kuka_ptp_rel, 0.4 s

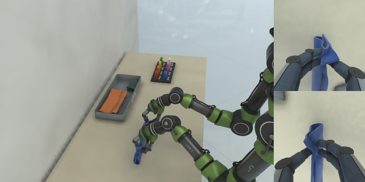R joints -2 8 103 16 -55 163, 637 -165 132, 30 9 -95, -91 -28 -32, 3, tips 0 -16 145, 12 4 146, -12 3 146. L joints -29 10 101 -37 -65 -139, 599 39 132, 31 6 -95, 93 18 31, 3, tips 0 17 144, 12 -3 147, -12 -3 146. Torso joints 658. Base. Camera 219 858 1080, 36 -75 -55, -91 -41 -4

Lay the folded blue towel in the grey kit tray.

R: PTP_REL {A1 -1.07, A2 6.46, A3 -6.71, A4 0.53, A5 2.92, A6 -0.47}
R: GRIP(0.0)
L: PTP_REL {A1 3.89, A2 4.79, A3 -4.46, A4 1.23, A5 4.24, A6 -2.25}
L: GRIP(0.3)
